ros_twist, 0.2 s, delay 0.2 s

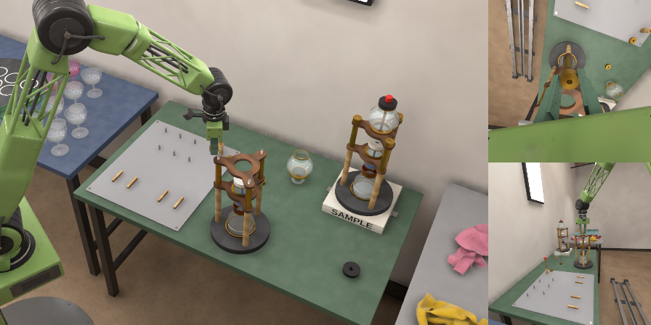R 713 -155 345, 0 0 -100, 52 85 0, 29. Base. Camera 6 -1258 1556, 43 58 -69, 82 -57 4

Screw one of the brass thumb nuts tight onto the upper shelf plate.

twist: {linear: {x: 0.014, y: -0.015, z: -0.043}, angular: {x: 0.00, y: 0.00, z: 0.00}}
gripper: {position: 0.020}
cmd_vel: {linear: {x: 0.000, y: 0.000}, angular: {z: 0.00}}
